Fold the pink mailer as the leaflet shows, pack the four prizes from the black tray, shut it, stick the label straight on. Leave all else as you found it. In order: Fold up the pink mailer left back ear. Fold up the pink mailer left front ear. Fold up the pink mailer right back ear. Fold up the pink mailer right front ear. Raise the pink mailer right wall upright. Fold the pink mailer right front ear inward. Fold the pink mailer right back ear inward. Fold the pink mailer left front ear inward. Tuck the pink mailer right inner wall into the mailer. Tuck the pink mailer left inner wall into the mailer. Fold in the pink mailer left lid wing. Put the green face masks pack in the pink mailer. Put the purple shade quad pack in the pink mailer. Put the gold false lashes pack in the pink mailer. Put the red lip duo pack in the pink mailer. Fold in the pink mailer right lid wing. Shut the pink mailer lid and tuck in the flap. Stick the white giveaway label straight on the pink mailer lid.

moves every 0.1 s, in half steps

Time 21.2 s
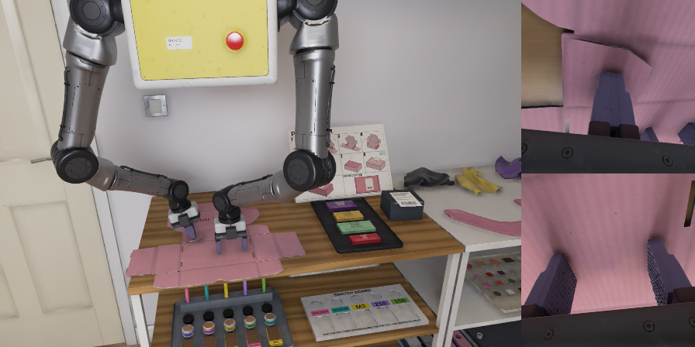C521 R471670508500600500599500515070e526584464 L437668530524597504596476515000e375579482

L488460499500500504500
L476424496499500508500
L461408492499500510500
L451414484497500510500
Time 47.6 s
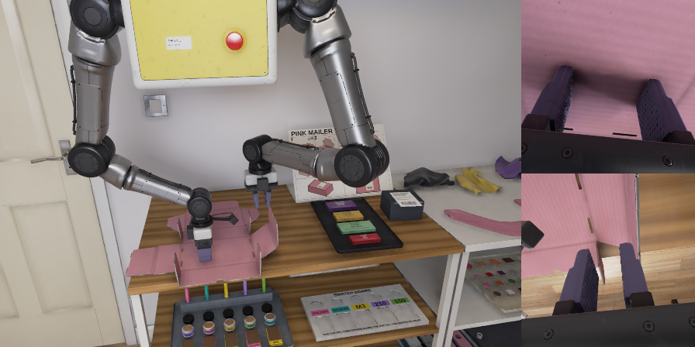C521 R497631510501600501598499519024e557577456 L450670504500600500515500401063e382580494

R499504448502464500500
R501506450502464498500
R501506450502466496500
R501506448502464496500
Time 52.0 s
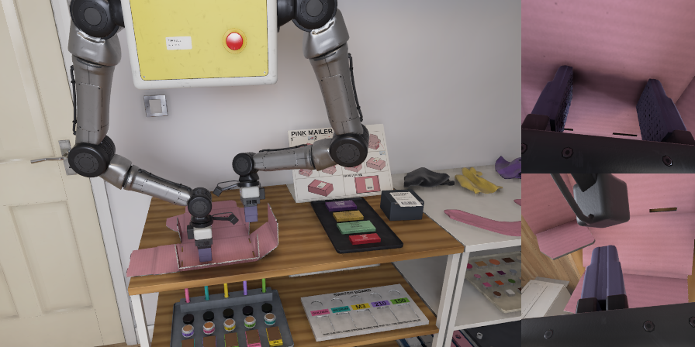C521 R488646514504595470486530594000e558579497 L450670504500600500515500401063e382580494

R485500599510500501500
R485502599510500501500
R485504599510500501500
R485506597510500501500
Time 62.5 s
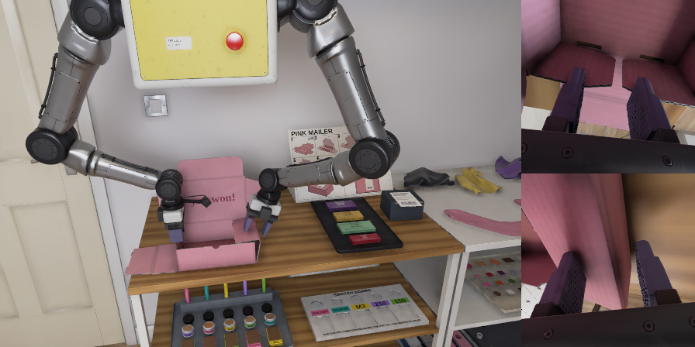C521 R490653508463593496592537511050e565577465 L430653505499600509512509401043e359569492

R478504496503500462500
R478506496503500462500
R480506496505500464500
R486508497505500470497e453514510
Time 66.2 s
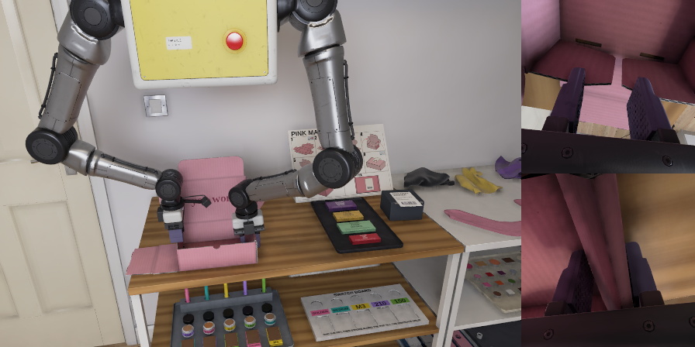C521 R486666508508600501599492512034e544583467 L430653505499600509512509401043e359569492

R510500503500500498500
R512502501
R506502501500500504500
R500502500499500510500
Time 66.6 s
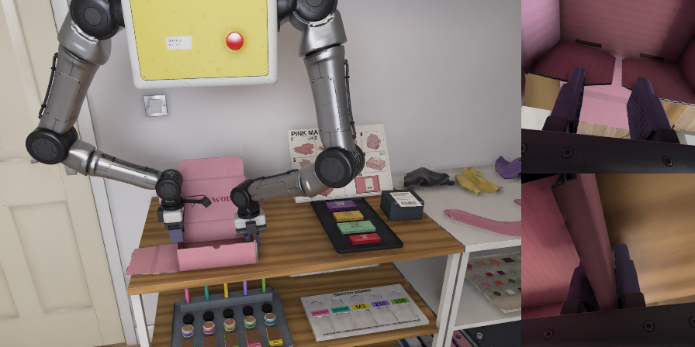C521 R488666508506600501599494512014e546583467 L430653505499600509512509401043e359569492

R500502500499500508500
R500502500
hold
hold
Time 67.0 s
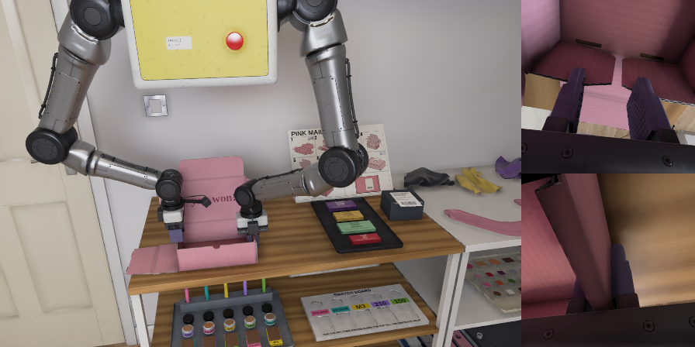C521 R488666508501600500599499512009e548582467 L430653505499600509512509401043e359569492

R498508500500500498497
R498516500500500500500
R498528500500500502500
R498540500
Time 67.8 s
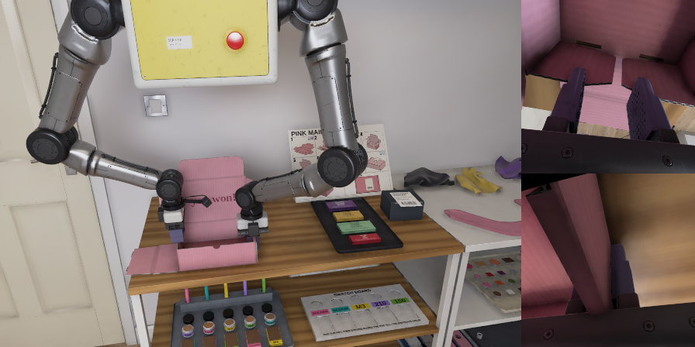C521 R488667508500600500599500512010e547582467 L430653505499600509512509401043e359568492

hold
hold
hold
hold
R500502500
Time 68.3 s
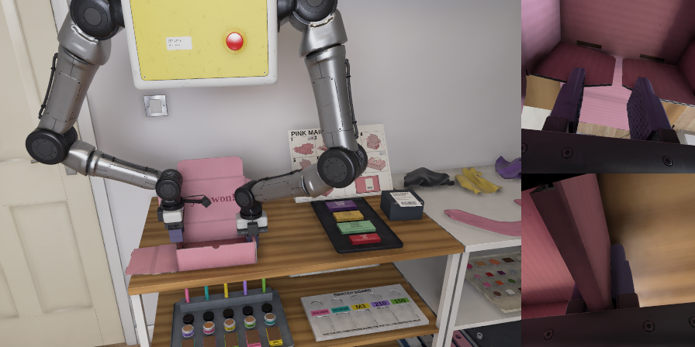C521 R488667508500600500599500512009e547583467 L430653505499600509512509401043e358569492

R500500500
hold
L500502498
L500504498
hold
L500504498
hold
hold
R500500500500500500517
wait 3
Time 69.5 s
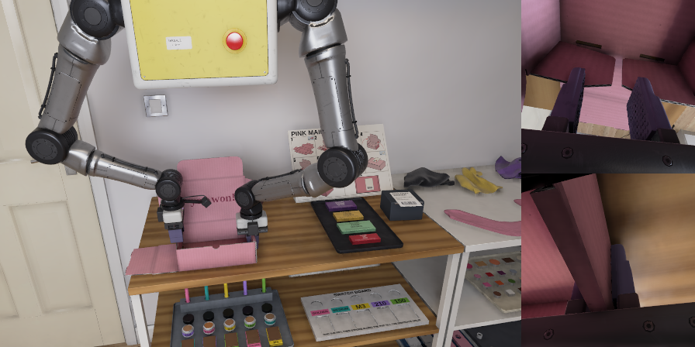C521 R488667508500600500599500512014e548583467 L430653505499600509512509401043e359569492

hold
hold
R502480498500500500540
R502444498500500500540
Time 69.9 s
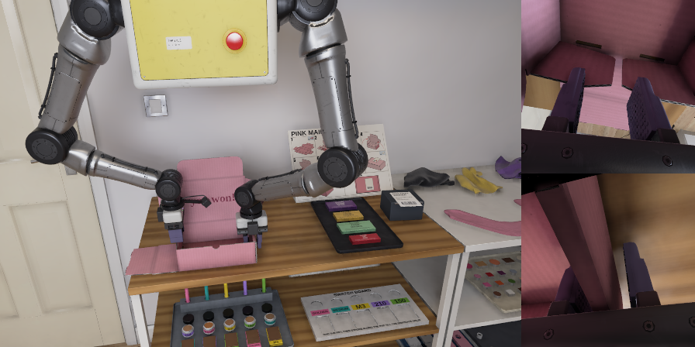C521 R488665508500600500599500512035e548582466 L430653505499600509512509401043e359569492

R500416500500500500535
R498408500
R484414499
R462428497e484502499
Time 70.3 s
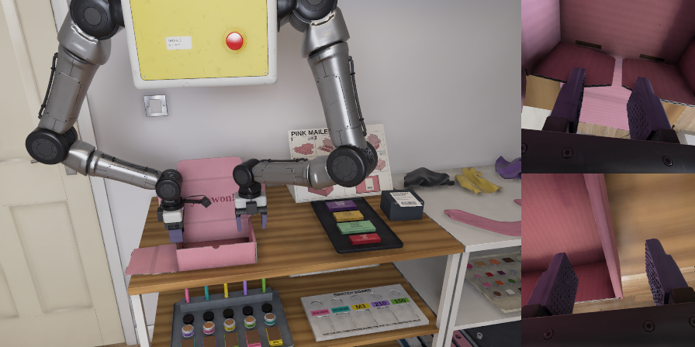C521 R487647508500600500599500512070e552581463 L430653505499600509512509401043e359569492

R434452494e455510506 L498504498
R416478494e433514508
R428494494
R464498499
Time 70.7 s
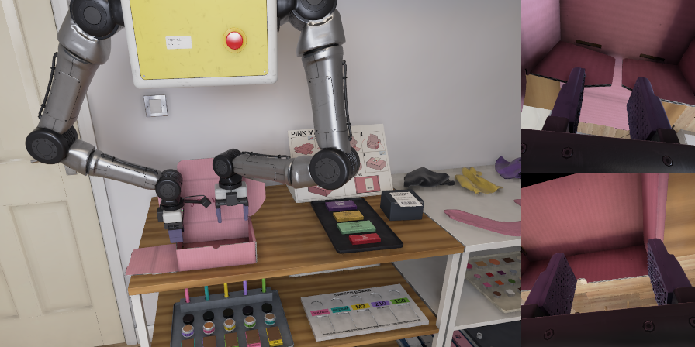C521 R472641507500600500599500512070e541583464 L429653505499600509512509401043e359568492

R494500499
hold
hold
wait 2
R500502498
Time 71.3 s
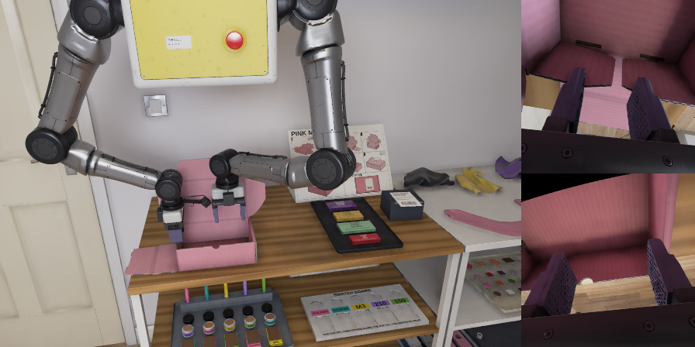C521 R471641507500600500599500512070e540583464 L430653505499600509512509401043e359568492

hold
hold
hold
R498500500
R492498503500500502500e483500484
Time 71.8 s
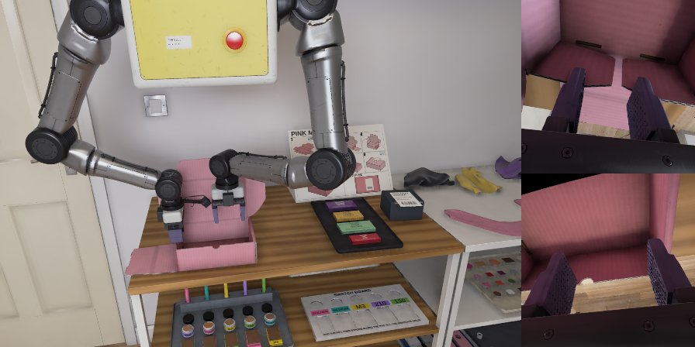C521 R471641507500600500599500512070e540583464 L430653505499600509512509401043e359568492

R487496507502500504500e462496458
R487494507e442490435
R498498502502500500500e433482424
R509502495500500498500e434478426
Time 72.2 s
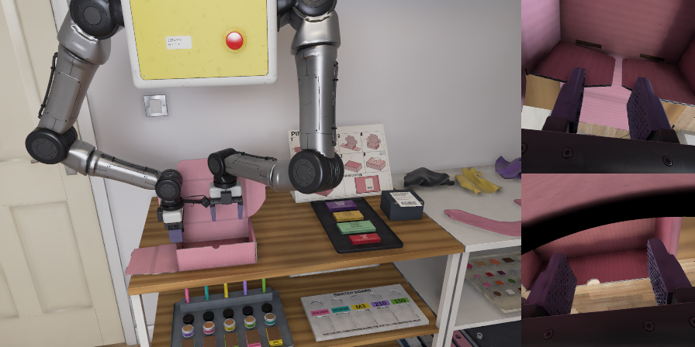C521 R469640508498600501599502512070e529581453 L430653505499600509512509401043e359568492

R515506489498500496500e447478443
R513506493e467486467
hold
R502500500500500498500
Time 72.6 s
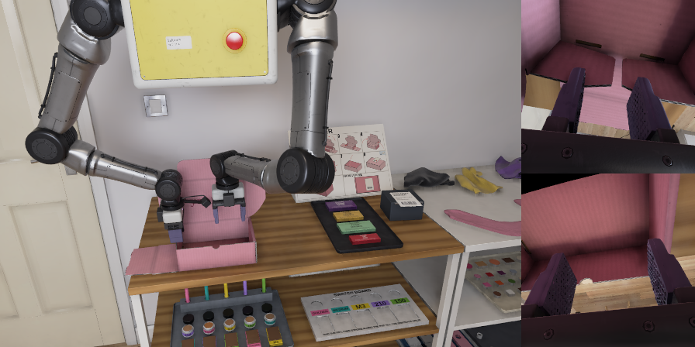C521 R471641507500600500599500512070e522578445 L430653505499600509512509401043e359568492

hold
hold
R500534498 L498480498500484500507
R500568498 L492458495500468500500
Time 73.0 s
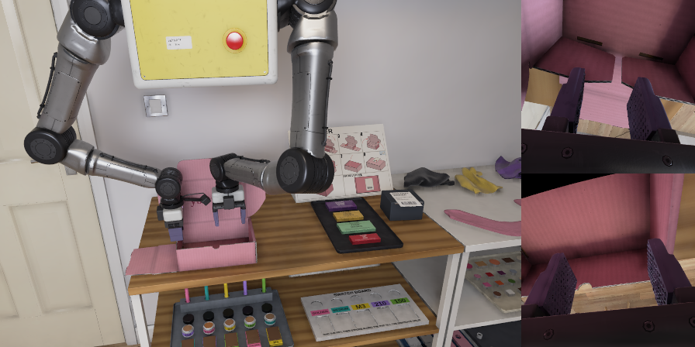C521 R471646507501600500599499512070e521578445 L429650504499600509520509402043e358568491

R500582500 L472458494500462500500
R498580500 L454474494500462500500
R498578500 L443490491498462500500
R498574500 L441500489498462498500
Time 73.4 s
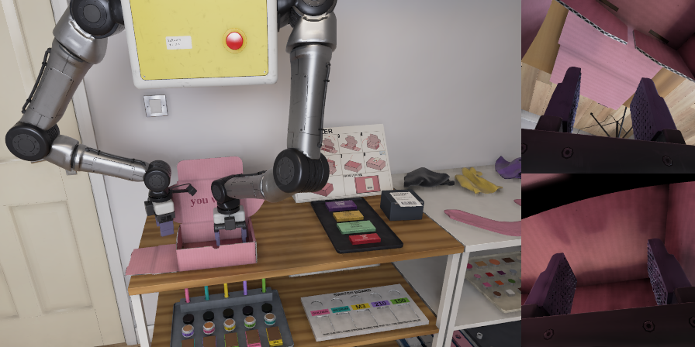C521 R471661507501600500599499512070e520580451 L421645503497600507543508410050e351564485

R500556500 L441504489500462498500
R500534500 L441506491500462500500
R502520500 L441504491500462500500
R500512500 L441504491500462500500
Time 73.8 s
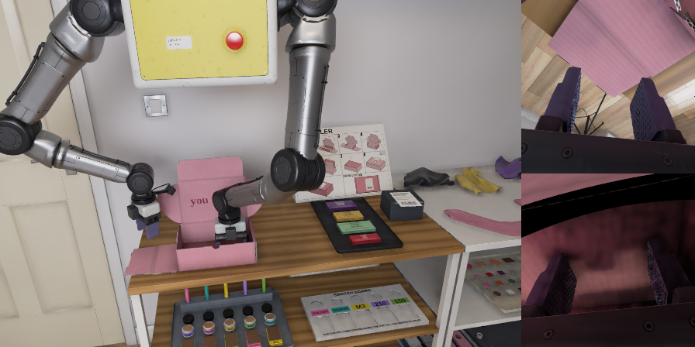C521 R471670507500600500599500512070e518581455 L407646501495600506569507428050e344557480

R500512500 L439504488500460500500
R500514500 L439506488500462500500e471466487
R500514500500500500500 L439504488500462498500
L441504491498462498500
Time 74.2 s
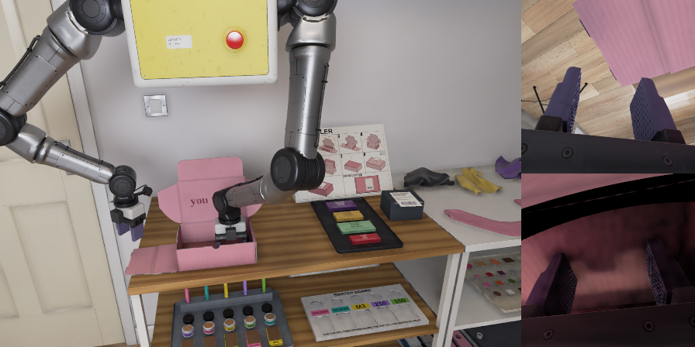C521 R471670507500600500599500512069e518581456 L395647498495600504587506451050e338550476

L439506488498462500500
L441508491500462500500
L449520491500462500500
L458536494500462500500
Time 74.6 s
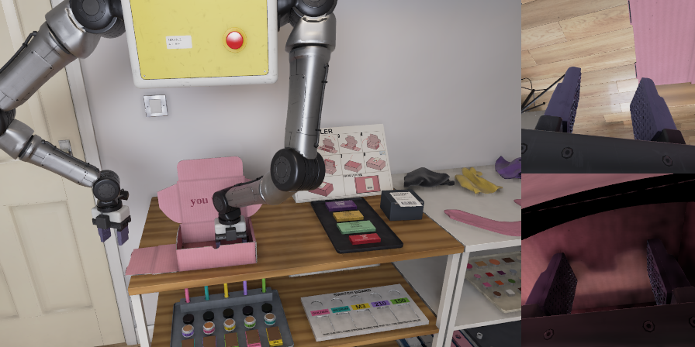C521 R471670507500600500599500512069e518581456 L383651497494600502597506477050e334545473

L476548496500462498500
L488554497500462500500
L496558500498462500500
L500556500498464500500
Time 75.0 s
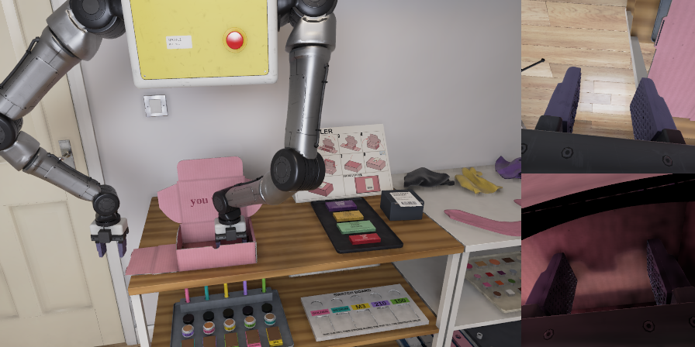C521 R471670507500600500599500512069e518581456 L381663496495600500600505505050e339551470

L500534500500478500500
L498510500500492500500
hold
L498498502
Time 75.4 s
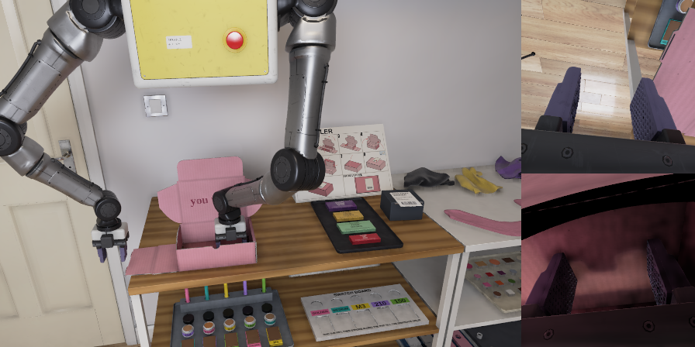C521 R471670507500600500599500512069e518581456 L381666496495600499599505512050e342554469

hold
hold
L498498500
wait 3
L500514498
L500528496
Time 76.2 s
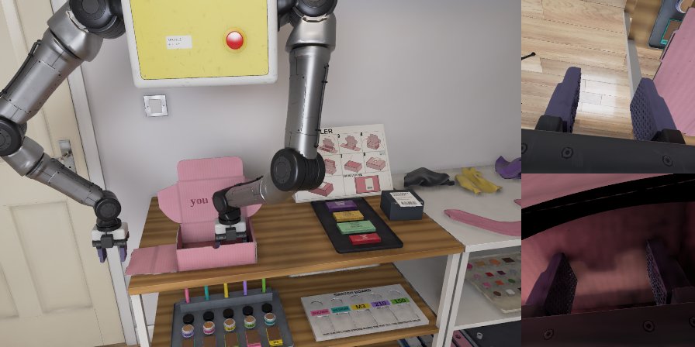C521 R471670507500600500599500512069e518581456 L381667496495600499599505511050e342555469

L504528496
L504516500
L510506503
L516500503
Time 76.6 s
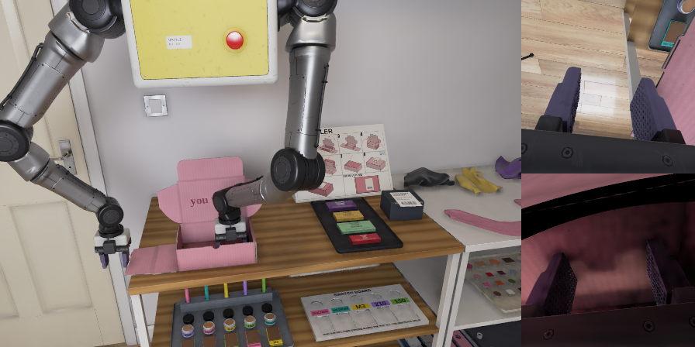C521 R471670507500600500599500512069e518581456 L382671495495600499599505511050e345558469

L514498501
L508496501500500498500
L508492501503500488500
L508486501504500476500
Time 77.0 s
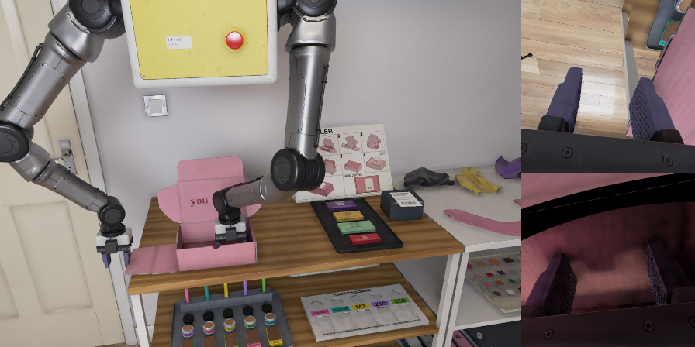C521 R471670507500600500599500512069e518581455 L383670496497600500599503512048e345558469

L512482501503500466500
L514480501504500460500
L518478502506500460500
L522476502506500460500
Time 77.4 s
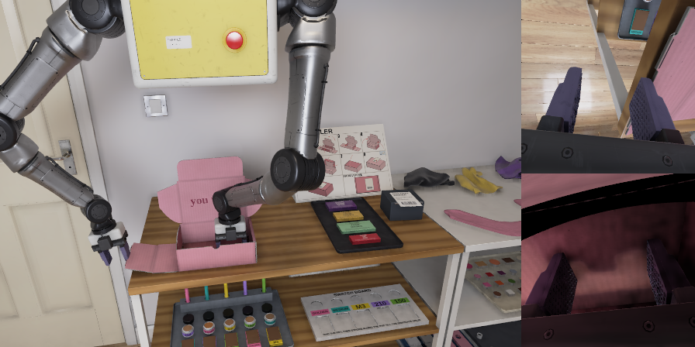C521 R471670507500600500599500512069e518581455 L384667496519598502598481512048e339551472

L530478503505500462500
L536480503505500470500
L548478506502502482500
L556474507
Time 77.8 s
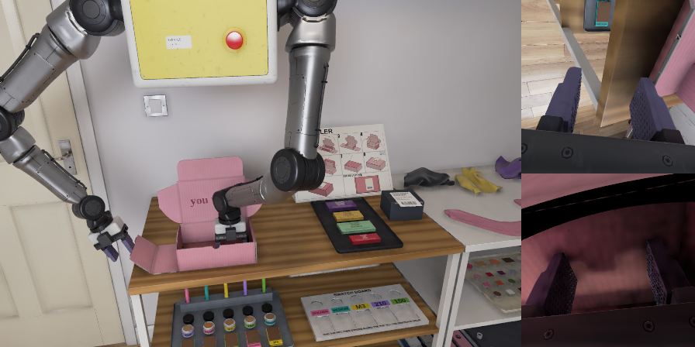C521 R471670507500600500599500512069e518581455 L391662496541591505590459511049e336548478

L562464508500500502500
L562454506499500512500e510508459
L564448506496500522500
L570448508495500530500
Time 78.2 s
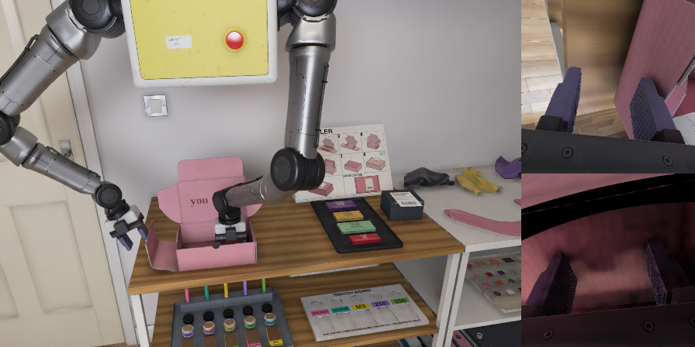C521 R471670507500600500599500512069e518581456 L404653498534594503593466511049e338550470

L576452509497500532500
L577460511497500534500
L579474511497500532500
L577488511497500530500
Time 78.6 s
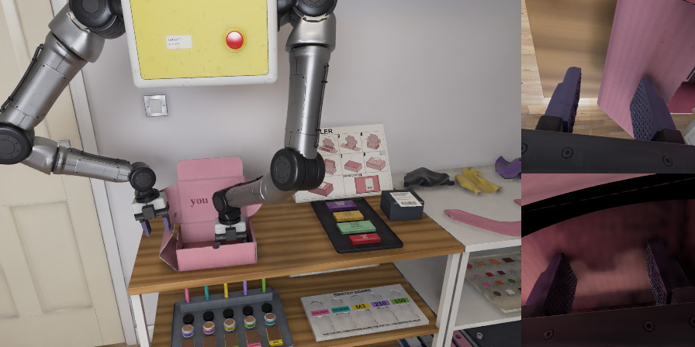C521 R471670507500600500599500512069e518581456 L420644500511599501599489512050e349561467

L568506508498500522500
L558518507499500514500
L542528506
L530532503e535524511
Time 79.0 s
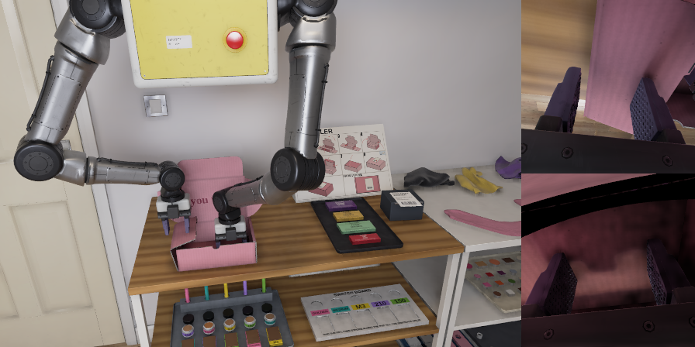C521 R471670507500600500599500512069e518581456 L432647501500600500599500512050e363572468

L516538497
L509542493498500500497
L501544490
L496544496500500502494
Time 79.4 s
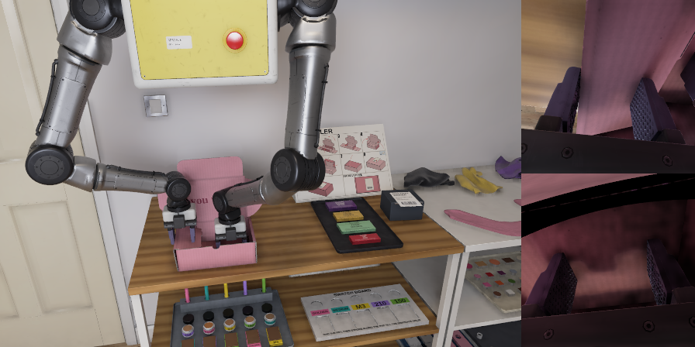C521 R471670507500600500599500512069e518581455 L435656501500600500599500512050e368574469

L494544497500502504500
L492542497499502508500
L492534499499500512500
L490526501499500514490
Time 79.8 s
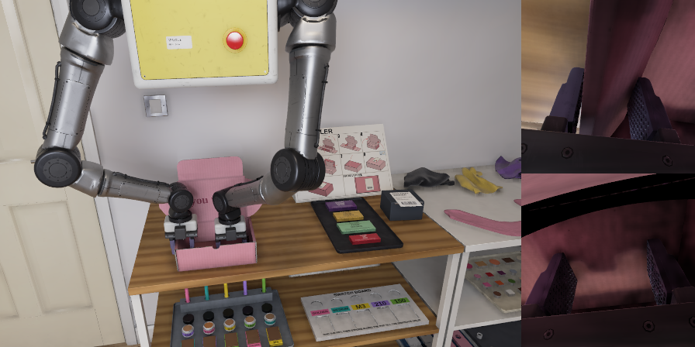C521 R471670507500600500599500512069e518581456 L434664500495600499599505512044e372577469

L490516501
L490508499500500504487
L488504499
L486502499500500502490
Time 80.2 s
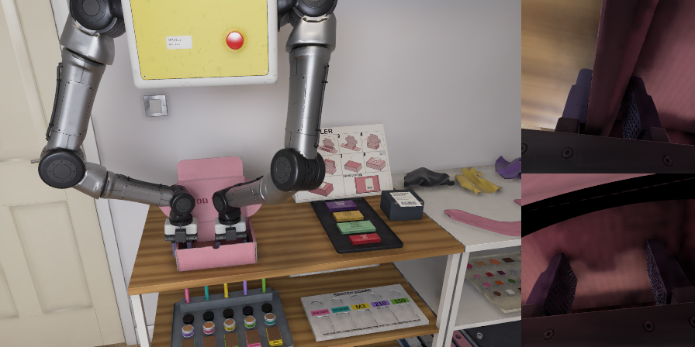C521 R471670507500600500599500512069e518581456 L433666500493600499599507512030e373577470

L482504498500500504490
L478506498500500504490
L480506498500500500490
L482506498500500496490
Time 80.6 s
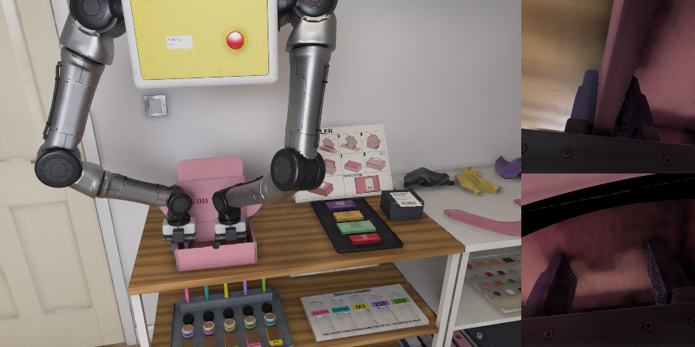C521 R471670507500600500599500512069e518581456 L432666500497600499599504512020e371576469

L484506499500500498490
L486506501500500502491
L488506501499500506492
L488506501499500506493
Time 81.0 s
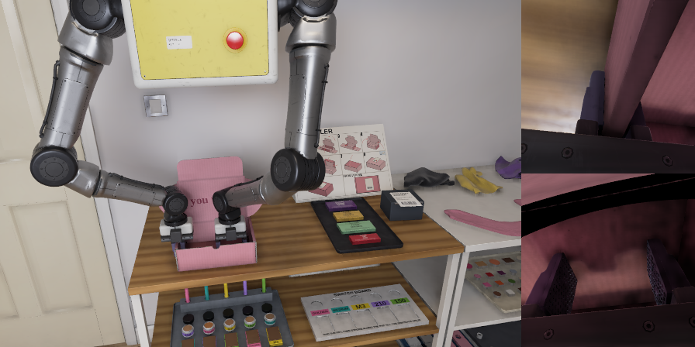C521 R471670507500600500599500512069e518581456 L431666500499600500599501512009e370575469

L494504499500500504495
L494504499500500504495
L494504499500500504497
L494510499500502502500
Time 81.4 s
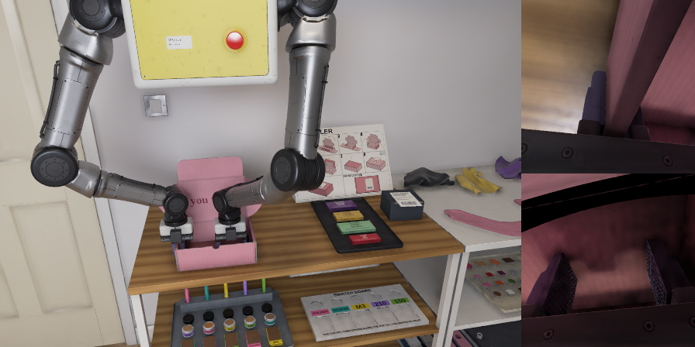C521 R471670507500600500599500512069e518581456 L431666500499600499599501512009e370575469

L494518499500502500500
L494532499500500498507e507506511
L494540499
L494536499
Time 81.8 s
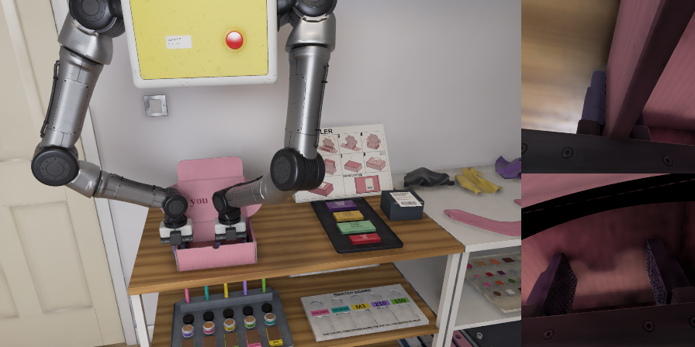C521 R471670507500600500599500512069e518581456 L431667500500600500599500512010e370576470

L494536499
R500500500 L500500500500500500500
hold
hold
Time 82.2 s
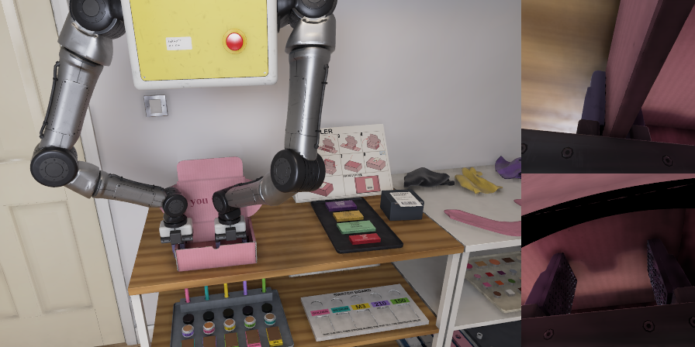C521 R471670507500600500599500512070e518582455 L431667500500600500599500512010e370576469

hold
hold
R502508500
R502514500
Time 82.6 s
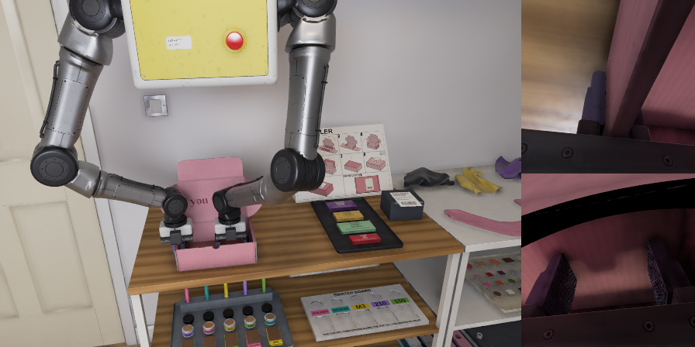C521 R471670507500600500599500512070e518582455 L431667500500600500599500512009e370576469

hold
R502516500
hold
hold
L500504500500500500517
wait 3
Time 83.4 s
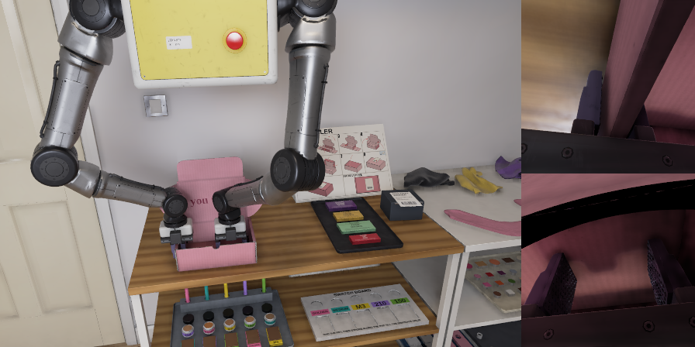C521 R471670507500600500599500512070e518582455 L431667500500600500599500512020e370576469

hold
hold
L502494502504506496540
L502476502511518491500
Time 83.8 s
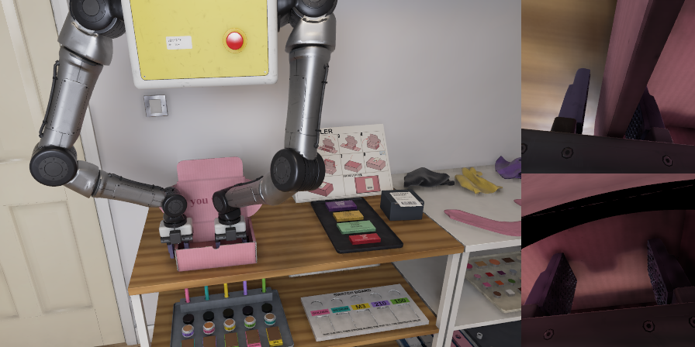C521 R471670507500600500599500512070e518582455 L431666500502600502600498509039e369575469

L502460502515528487500
L502454502517530487500
L504456504517530487500
L504456504517530485500
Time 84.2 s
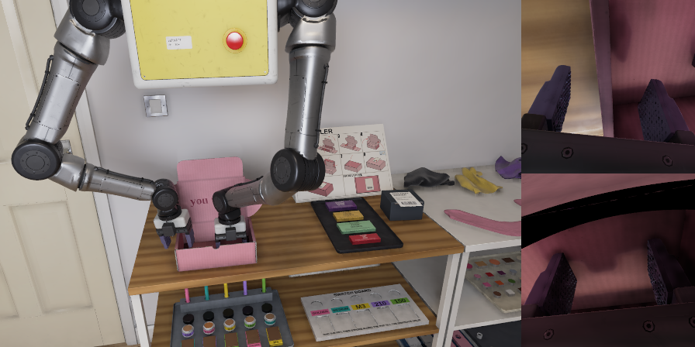C521 R471670507500600500599500512070e518582455 L432657501513598513598489486066e361571469

L502456504519530486500
L502456502519530486500e459470508
L498456502517530487500
L491458505517530487500
